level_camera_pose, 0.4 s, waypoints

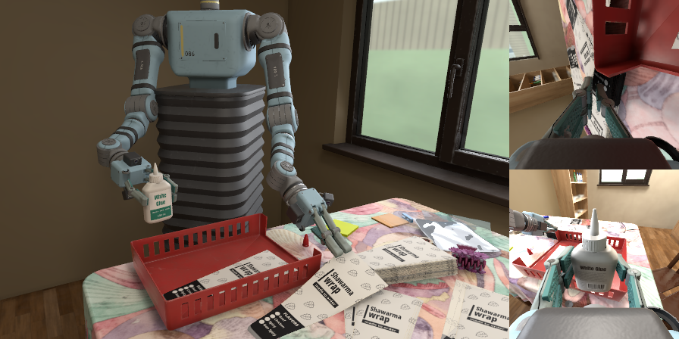R -220 309 833, 69 26 -68, -70 0 -72, 64. L 186 401 752, 50 50 -70, -23 86 45, 5. Camera 466, 0 28 96, 100 -1 0
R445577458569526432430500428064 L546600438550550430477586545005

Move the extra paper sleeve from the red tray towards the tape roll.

R445577458569526433430501428060 L547597438550550430477586545000
